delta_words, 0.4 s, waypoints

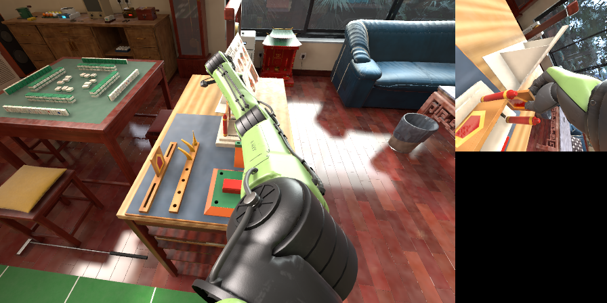R 51 450 763, 45 89 -2, 9 -3 100, 4, tips 15 38 125, 24 57 125, 6 56 125, -10 41 60. Base. Head -62 46. Camera 601, -1 72 70, 100 1 0

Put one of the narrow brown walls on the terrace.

R left 4 down 5 near 18 tipnear 3 cw 1 tipright 1 close 4t500505498i500498499m500498499r500500500
